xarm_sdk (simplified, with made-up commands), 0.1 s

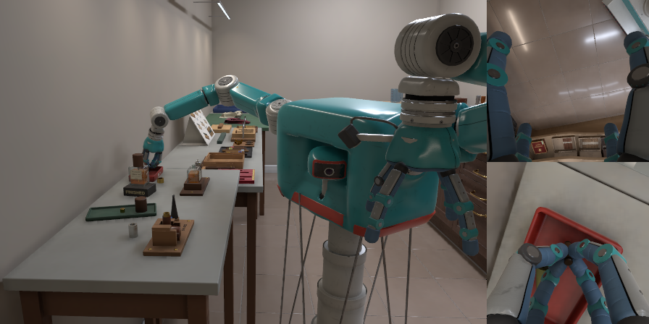R 371 -757 39, 14 -32 -94, -60 73 -33, 6, tips 0 -9 123, 9 0 123, 0 10 123, -10 0 122. L 350 491 246, 0 0 -100, 0 -100 0, 126, tips 0 73 123, 73 0 123, 0 -73 123, -73 0 123. Base. Camera 757 801 441, -45 -86 -24, -89 46 0
right.set_servo_cartesian([371.3, -757.1, 39.1, -160.6, -5.3, -142.2])
right.set_gripper_position(40)
right.move_thumb(0.0, -8.9, 122.7)
right.move_index(9.5, 0.0, 122.6)
right.move_middle(0.0, 10.4, 122.6)
right.move_ring(-10.0, 0.0, 121.8)
left.set_servo_cartesian([349.6, 491.5, 245.8, 179.9, 0.0, 0.0])
left.set_gripper_position(850)
left.move_thumb(0.0, 72.7, 123.1)
left.move_index(72.8, 0.0, 123.1)
left.move_middle(0.0, -72.8, 123.1)
left.move_ring(-72.8, 0.0, 123.1)
base.move(0.0, 0.0, 0.0)

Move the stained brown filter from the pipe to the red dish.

right.set_servo_cartesian([370.7, -756.7, 39.8, -160.3, -5.1, -142.8])
right.set_gripper_position(75)
right.move_thumb(0.0, -12.4, 122.6)
right.move_index(12.9, 0.0, 122.6)
right.move_middle(0.0, 13.9, 122.6)
right.move_ring(-13.4, 0.0, 121.8)
left.set_servo_cartesian([349.8, 491.5, 245.8, 179.9, 0.0, 0.0])
